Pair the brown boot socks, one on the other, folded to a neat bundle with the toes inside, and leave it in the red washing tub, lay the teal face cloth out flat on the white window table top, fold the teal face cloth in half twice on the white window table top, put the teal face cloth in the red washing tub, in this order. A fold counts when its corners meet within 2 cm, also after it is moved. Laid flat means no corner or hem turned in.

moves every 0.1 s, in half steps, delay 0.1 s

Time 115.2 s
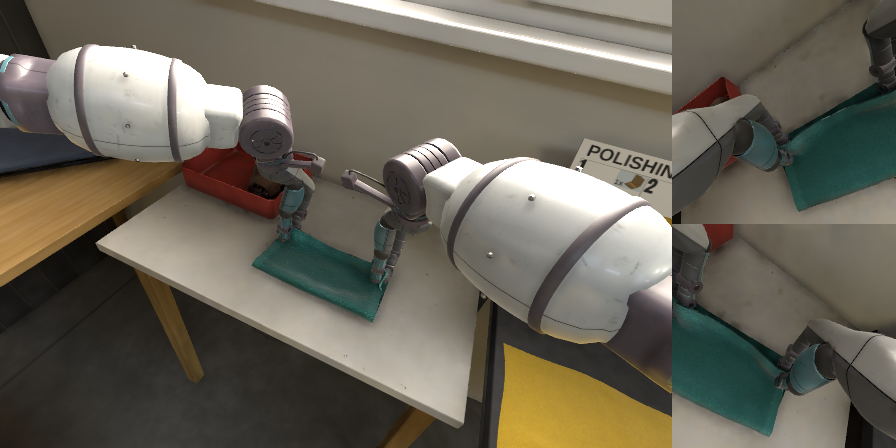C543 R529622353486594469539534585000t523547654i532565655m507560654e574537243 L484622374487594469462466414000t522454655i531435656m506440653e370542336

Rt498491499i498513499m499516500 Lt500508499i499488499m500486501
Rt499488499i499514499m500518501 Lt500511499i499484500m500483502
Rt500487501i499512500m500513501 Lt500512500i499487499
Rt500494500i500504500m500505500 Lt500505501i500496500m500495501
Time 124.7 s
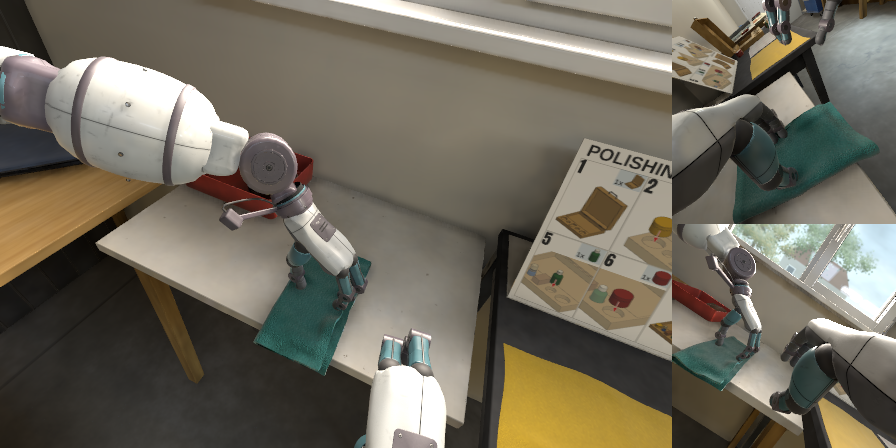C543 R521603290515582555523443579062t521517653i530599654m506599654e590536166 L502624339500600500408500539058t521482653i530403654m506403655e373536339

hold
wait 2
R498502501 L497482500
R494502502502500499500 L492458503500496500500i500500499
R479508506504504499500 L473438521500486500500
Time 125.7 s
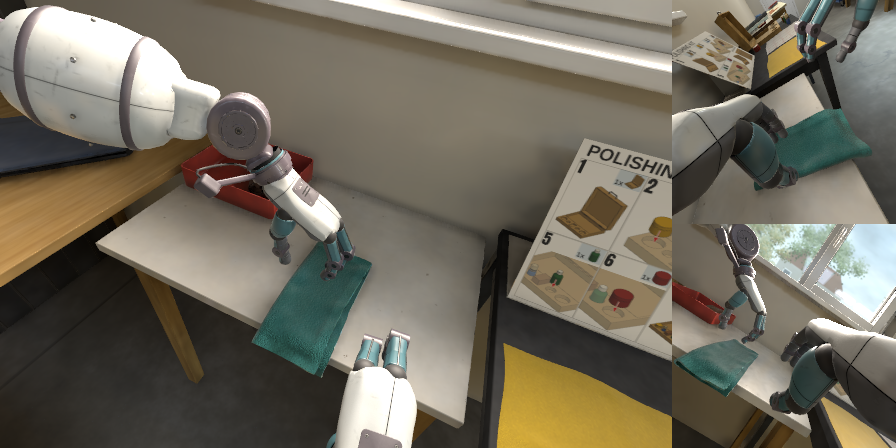C543 R514606292519579559524439575062t521517653i530599654m506599654e587546173 L493610346500600500403500524058t521481654i530403654m506402655e361526340

R443526514512508496500e459578545 L423466554500462500500e419468484
R443526514512508496500 L425466553500462500500e423470482
R445526514511508494500 L425464553500464500500e428472479
R448524515509508495500 L427468549500466500500e433476479
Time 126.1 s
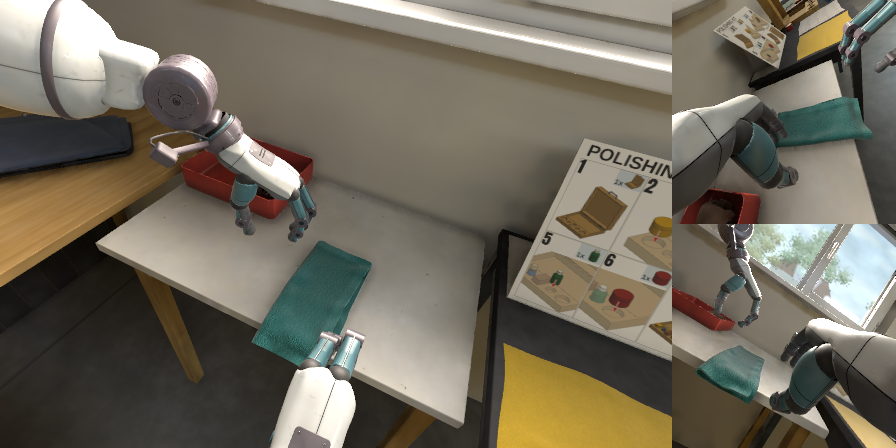C543 R502610295524573564527432568062t521517653i530599654m506599654e578562183 L476602357500600500400500496058t521482654i530403654m506403655e343519337

R450520514509506495500 L434470546500468500500e444480480
R462516509508504497500 L451478535500476500500
R476512506504504499500 L468484524500484500500
R490508503502502499500 L485494509500492503500
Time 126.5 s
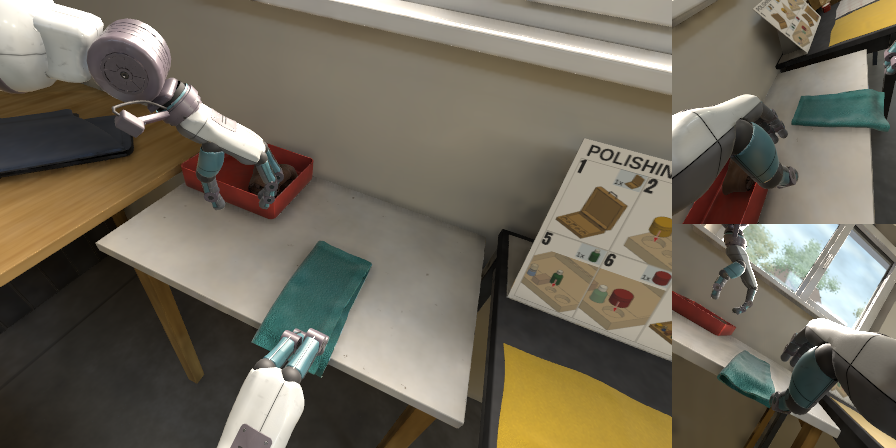C543 R492614298530568568527426562062t521517653i530599654m506599654e569574189 L462596367500600500404500473058t521482654i530403654m506403655e330514333

R497502502 L497498502
hold
L500500500500500500500
R498502501 L500500500
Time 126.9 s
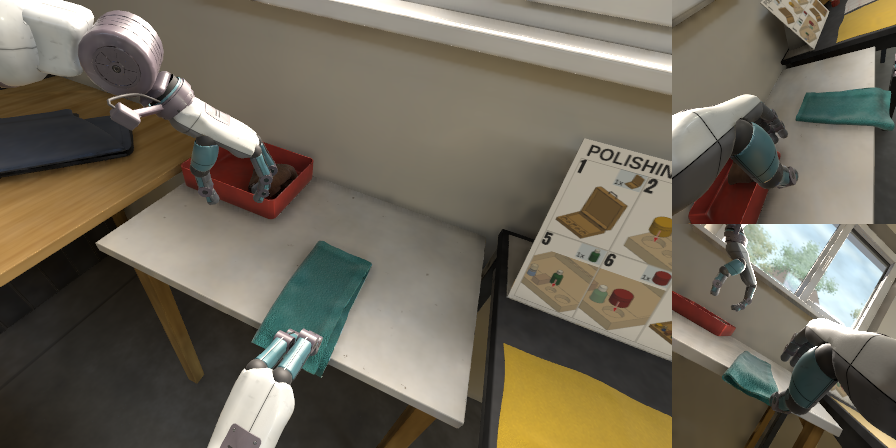C543 R491615299531567568527426561062t521517653i530599654m506599654e567576190 L460595368499600500405499470058t521482654i530403654m506403655e329514332

R495518506504500499500
R490538513508502497500
R485556519511502494500e466532518
R481564525514502495500e461534525
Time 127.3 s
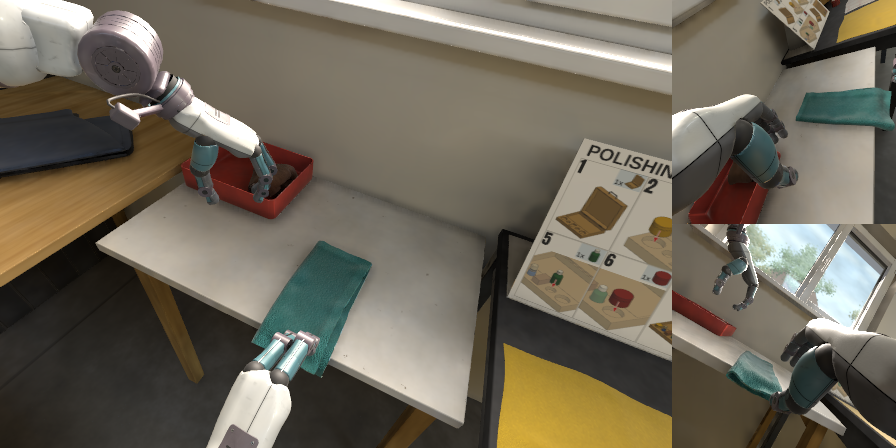C543 R490619300532565569527424559062t521517653i530599654m506599654e564579191 L460595368499600500405499470058t521482654i530403654m506403655e329514332

R492552532512500496500e468526524
R504534538506500498500e482514522
R515514542e494502522
R517504542500500500500e502496522
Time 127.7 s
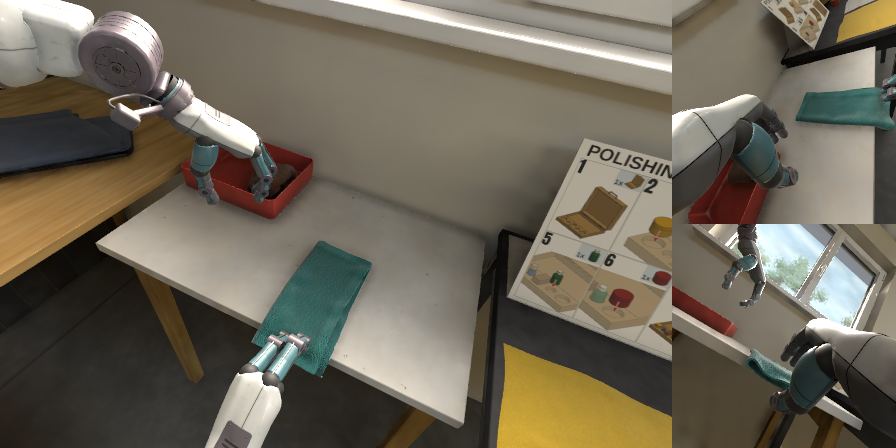C543 R488630307534558574525418552062t521517653i530599654m506599654e558584196 L460595368499600500405499470058t521482654i530403654m506403655e329514332

R517500538e502494519
R514500532e502494516
R509500518
R504500505
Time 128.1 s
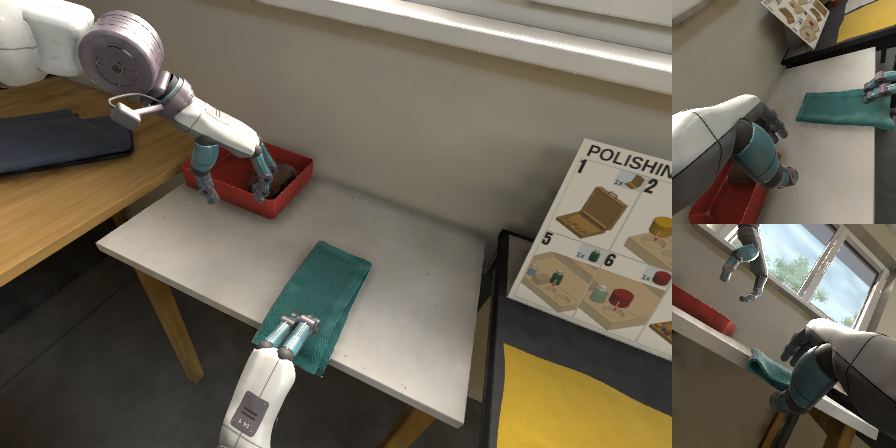C543 R492630316535557574524418552062t521517653i530599654m506599654e558583201 L460595368499600500405499470058t521482654i530403654m506403655e329514332

hold
hold
hold
R502502506t500503500i500498500m500498500
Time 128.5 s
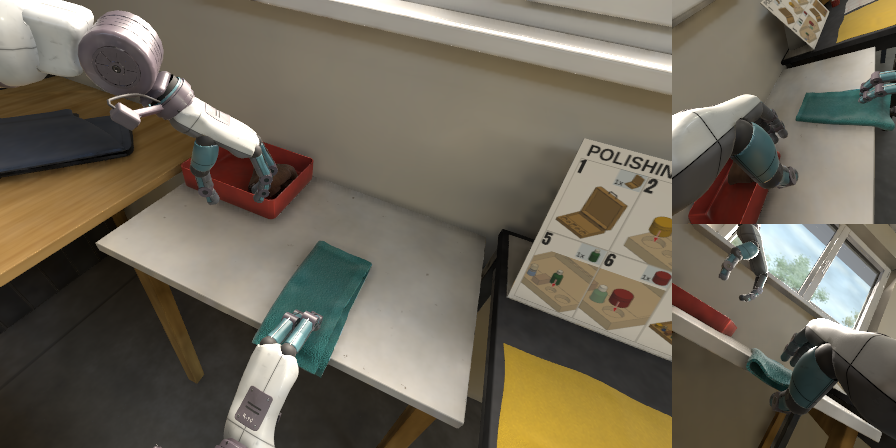C543 R492630316534558574525418552062t521517653i530599654m506599654e558583201 L460595368499600500405499470058t521482654i530403654m506403655e329514332

R505504509t500507500i500495500m500495500
R502498506
R500494500i500495500m500495500
R498492497t500503500i500495500m500495500
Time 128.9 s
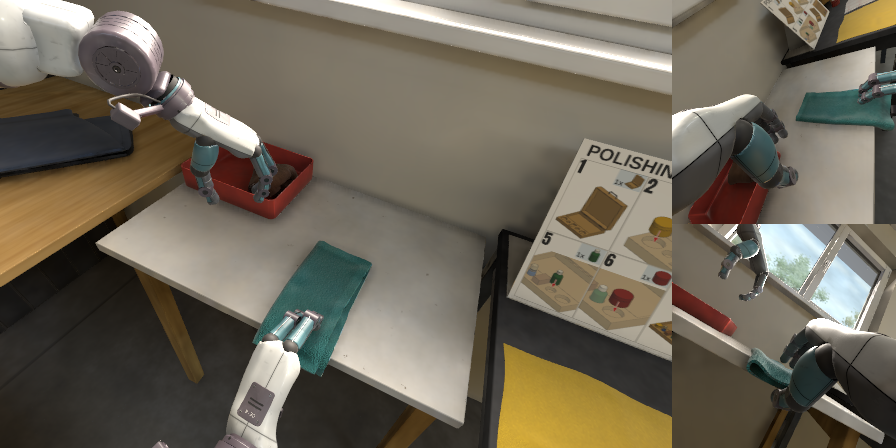C543 R493630318534558574525418552051t521523653i530595655m506595654e558583201 L460595368499600500405499470058t521482654i530403654m506403655e329514332

R498494497t500503500i500495500m500495500
R498494497t500503500i500495500m500495500
R499494496t500503500i500495500m500495500
R499494496t500503500i500495500m500495500
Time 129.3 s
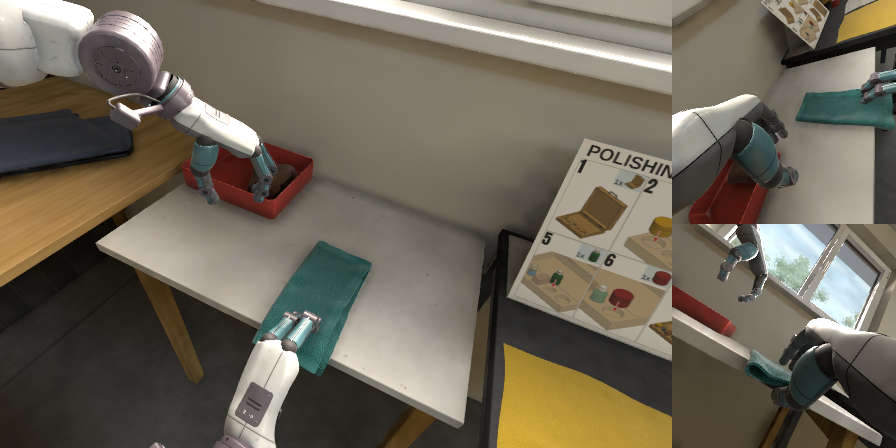C543 R492629317534558574525418552042t521526653i530588655m506588654e559583201 L460595368499600500405499470058t521482654i530403654m506403655e329514332

R499496496t500504500i500495500m500495500
R498496497t500504500i500495500m500495500
R498494497t500504500i500495500m500495500
R499494498t500504500i500495500m500495500
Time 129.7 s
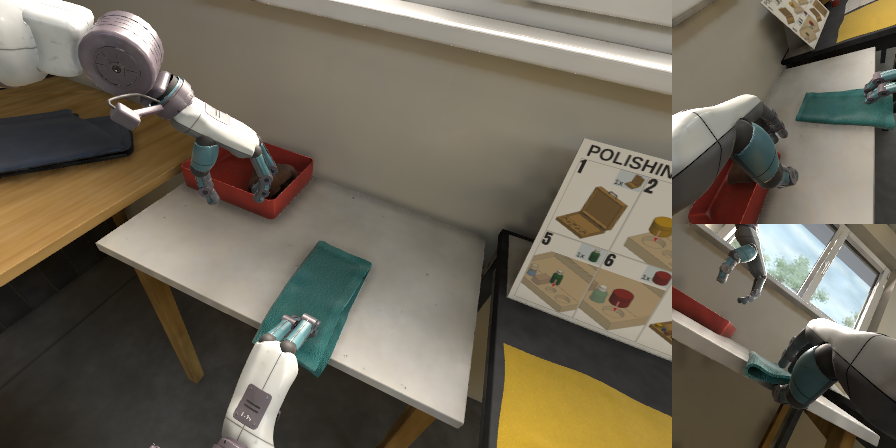C543 R492627316534558574525418552031t522530653i530582655m506582654e559583200 L460595368499600500405499470058t521482654i530403654m506403655e329514332

R498494497t500504500i500495500m500495500
R498494497t500504500i500495500m500495500
R499494496t500504500i500495500m500495500
R500496497t500505500i500495500m500495500
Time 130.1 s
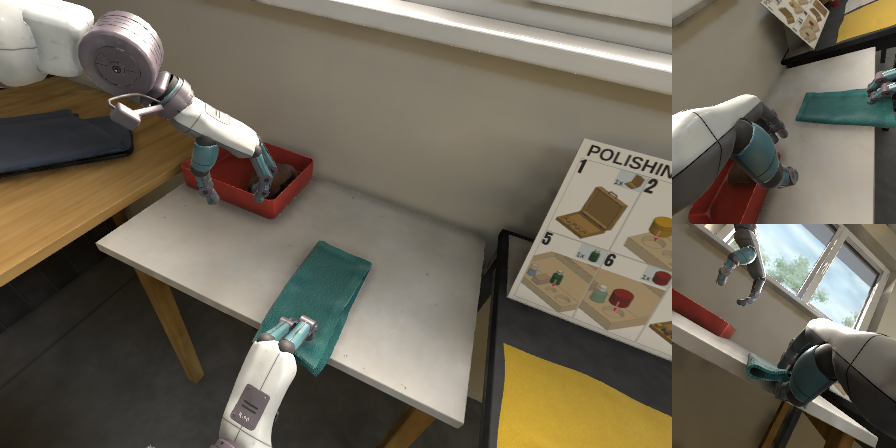C543 R492626315534558574525418552020t522535653i529575655m506575654e559583200 L460595368499600500405499470058t521482654i530403654m506403655e329514332

R498496497t500505500i500495500m500495500
R498494497t500505500i500495500m500495500
R499494496t500505500i500494500m500495500
R500494497t500505500i500494500m500495500
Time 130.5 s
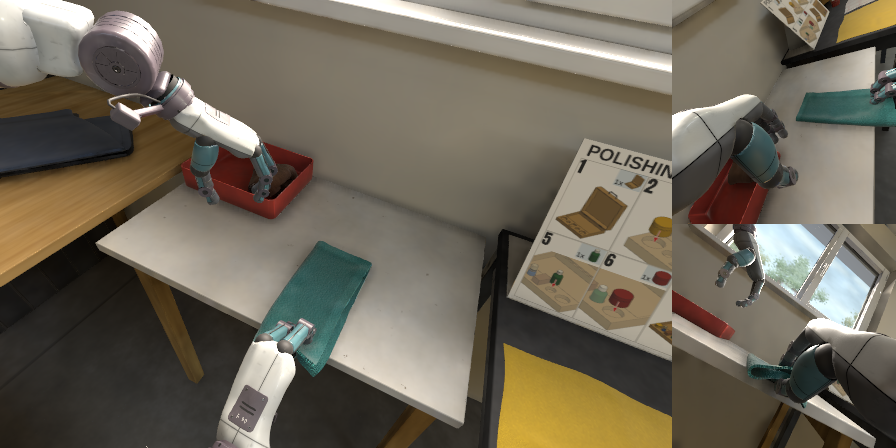C543 R491625315535558574525418552009t522540653i529570655m506569655e559583199 L460595368499600500405499470058t521482654i530403654m506403655e329514332

R498496497t500505500i500493500m500495500
R499498498t500506500i500493499m500494500
Rt500503499m500497499
Rt501516495i500488496m500495497
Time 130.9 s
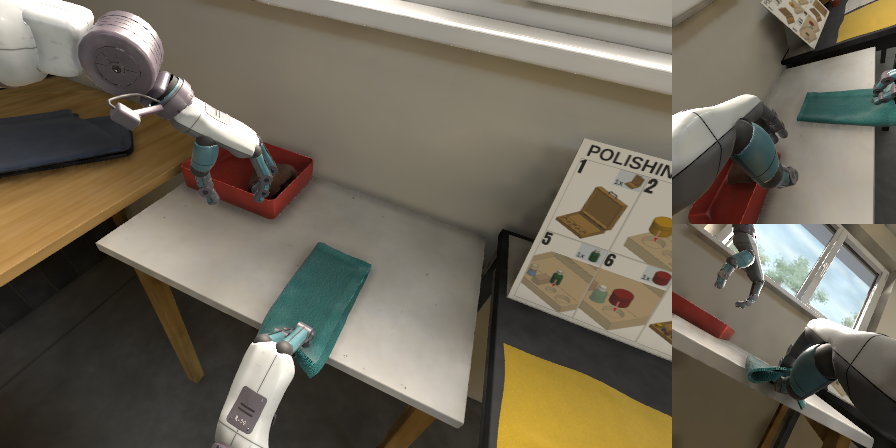C543 R491624314534558574525418552004t522541655i530566656m506564656e559583199 L460595368499600500405499470058t521482654i530403654m506403655e329514332

Rt502529490i499481492m501491495
Rt504537485i498476489m501489494
Rt503536486
hold
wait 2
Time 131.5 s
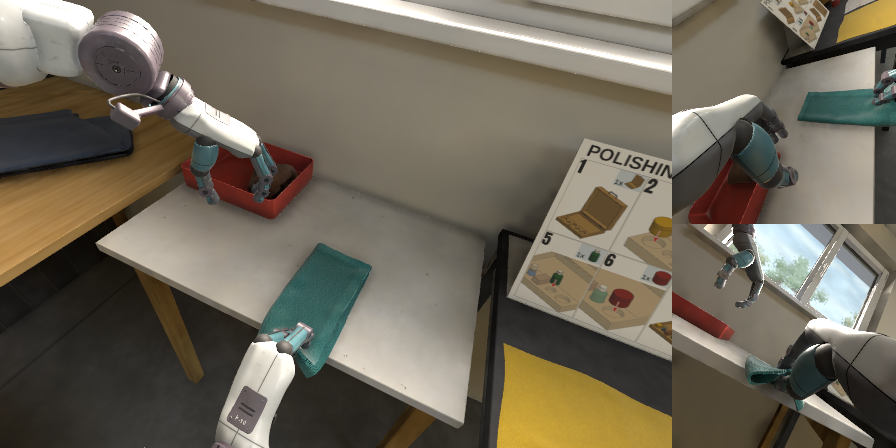C543 R491624314534557574525418552000t522543654i531564655m506563654e559583199 L460595368499600500405499470058t521482654i530403654m506403655e329514332

Rt502529489i498482492m500495496
Rt500504497i499507500m499514501
Rt499474500i498534501m499538502
Rt499464501i497541500m500540501
Rt500465500i498529499m501528499
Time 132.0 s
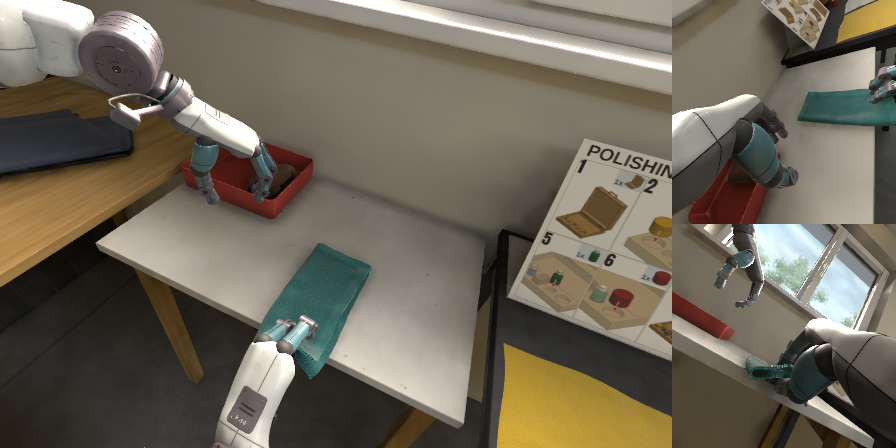C543 R491624314534557574525418552035t521531654i531584657m505589656e559583199 L460595368499600500405499470058t521482654i530403654m506403655e329514332

Rt500484499i499516498m501512498
Ri500506499
hold
hold
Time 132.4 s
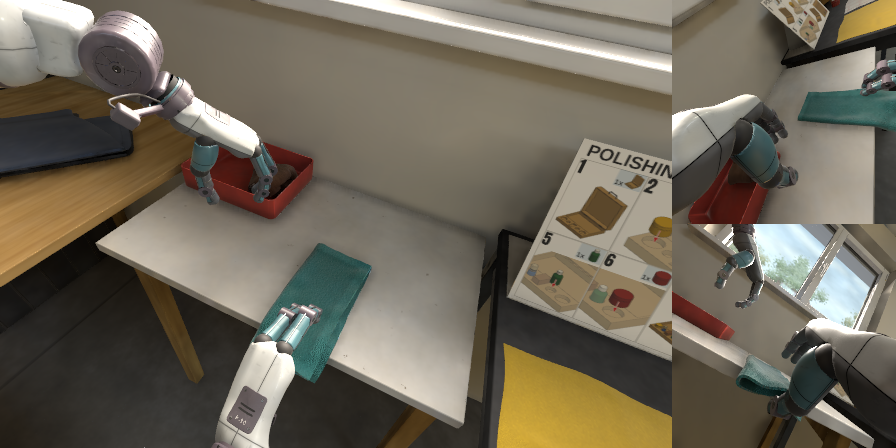C543 R491624314534558574525418552081t521507653i530608655m506608654e559583199 L460595368499600500405499470058t521482654i530403654m506403655e329514332

hold
R499500498
R498502497
R496504495e501500504
R498504494502500499500
R498502497
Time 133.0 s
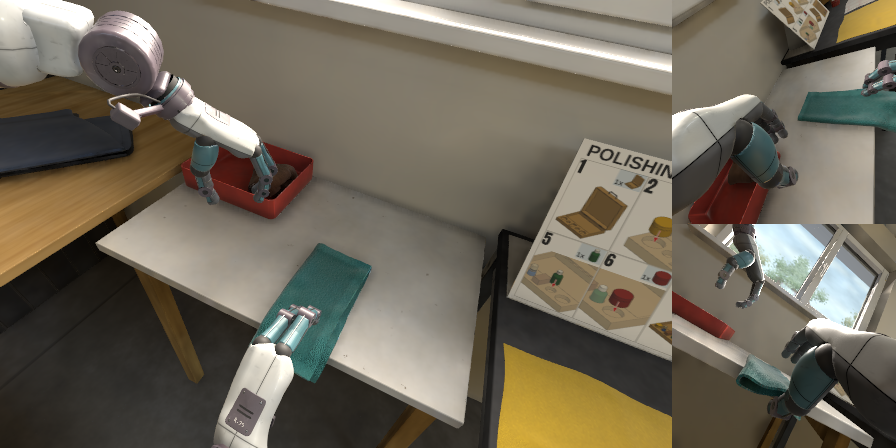C543 R491625314535557574525418552081t521507653i530608655m506608654e559583199 L460595368499600500405499470058t521482654i530403654m506403655e329514332

R498504497
R498504494
R498504494502500499500
R498504497
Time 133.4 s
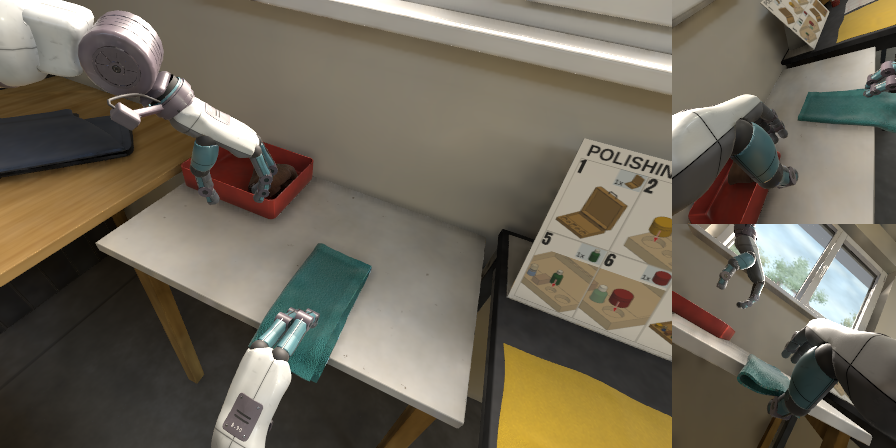C543 R490626313535557575524418551081t521507653i530608655m506608654e559583199 L460595368499600500405499470058t521482654i530403654m506403655e329514332

R498504497
R498504497
R499506496
R500508497502500499500
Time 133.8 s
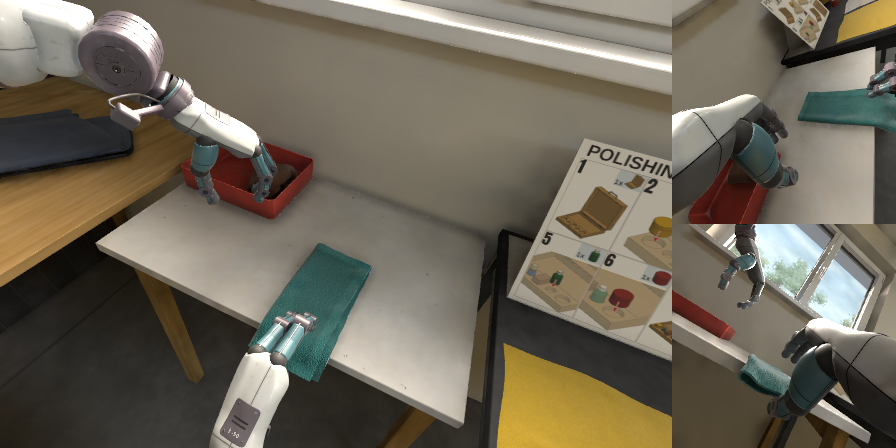C543 R490626312535556575524417551081t521507653i530608655m506608654e559584198 L460595368499600500405499470058t521482654i530403654m506403655e329514332

R499508498
R499508498
R499508498502500499500
R499508498
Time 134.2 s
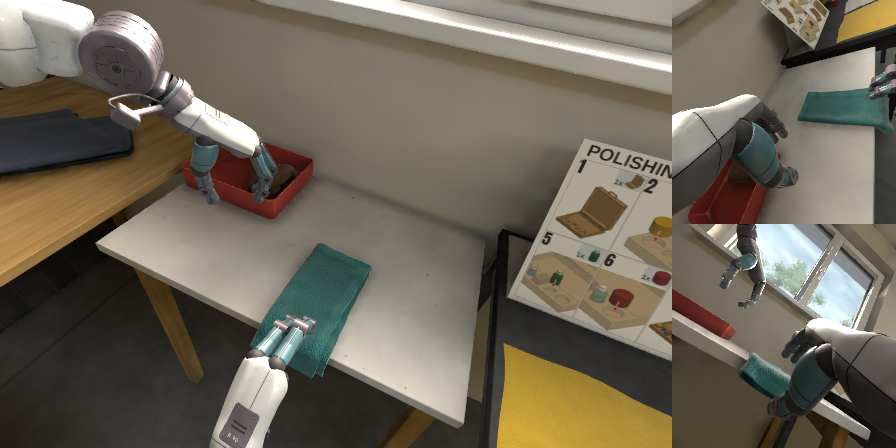C543 R490628311535555575523417550081t521507653i530608655m506608654e558584198 L460595368499600500405499470058t521482654i530403654m506403655e329514332

R498508497
R498508497
R499510498503500500500
R500510497
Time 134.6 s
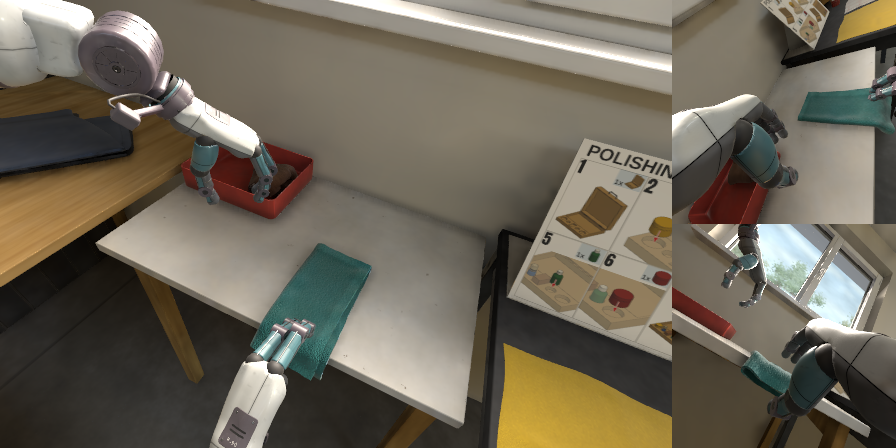C543 R489630311536555576523416550081t521507653i530608655m506608654e557585198 L460595368499600500405499470058t521482654i530403654m506403655e329514332

R500508497
R499506498
R499508498502500499500e498500507
hold
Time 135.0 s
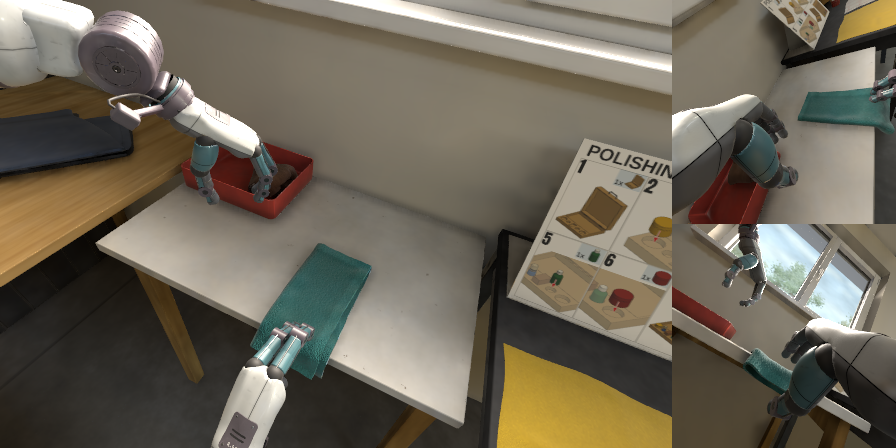C543 R489631310536554577523416548081t521507653i530608655m506608654e556586197 L460595368499600500405499470058t521482654i530403654m506403655e329514332

R500504500
R500502500
hold
hold
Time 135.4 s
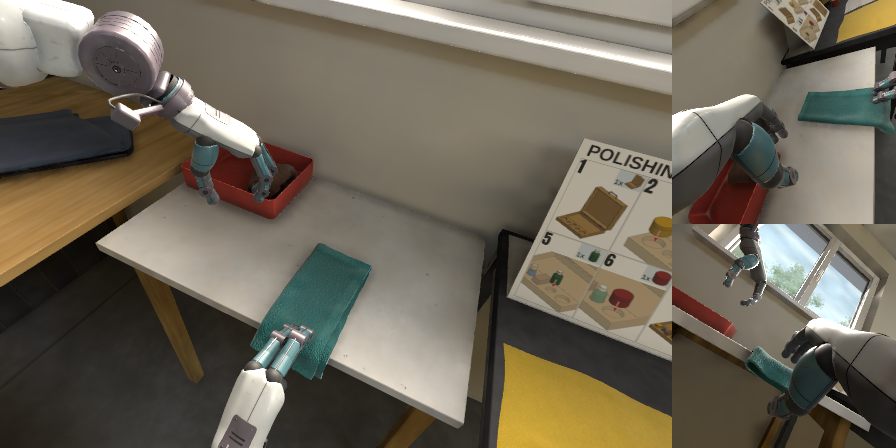C543 R489632310536553577522415548081t521507653i530608655m506608654e556586198 L460595368499600500405499470058t521482654i530403654m506403655e329514332

R509500518
R517500538
R521500547
R521500547e502492526
